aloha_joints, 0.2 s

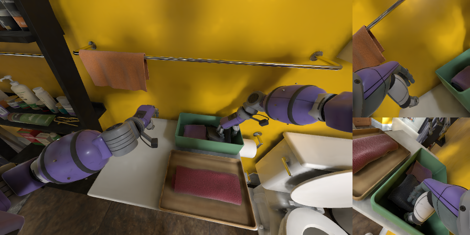R joints 118 29 -127 59 -39 52 96, 579 -189 42, 0 -21 -98, 0 98 -21, 29, tips 15 25 124, 23 69 126, 6 69 125, -10 40 66. L joints 53 52 -47 134 -4 -72 66, 512 167 161, 48 0 -88, -88 0 -48, 36, tips 15 -21 124, 23 -73 126, 6 -73 125, -10 -40 66. Torso joints 410. Base. Head 9 45. Camera 174 13 534, 70 11 -70, 16 -99 0
[0.931, 0.910, -0.816, 2.338, -0.063, -1.255, 1.155, 0.38, 0.015, -0.021, 0.124, 0.023, -0.073, 0.126, 0.006, -0.073, 0.125, -0.010, -0.040, 0.066, 2.053, 0.514, -2.219, 1.025, -0.684, 0.914, 1.680, 0.30, 0.015, 0.025, 0.124, 0.023, 0.069, 0.126, 0.006, 0.069, 0.125, -0.010, 0.040, 0.066, 0.410, 0.000, 0.000, 0.000, 0.161, 0.779]

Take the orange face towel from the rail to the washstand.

[0.931, 0.909, -0.816, 2.338, -0.063, -1.255, 1.155, 0.38, 0.015, -0.022, 0.125, 0.023, -0.073, 0.126, 0.007, -0.072, 0.125, -0.010, -0.041, 0.066, 2.055, 0.514, -2.220, 1.026, -0.684, 0.914, 1.681, 0.31, 0.015, 0.024, 0.124, 0.023, 0.070, 0.126, 0.006, 0.070, 0.125, -0.010, 0.040, 0.066, 0.410, 0.000, 0.000, 0.000, 0.163, 0.779]
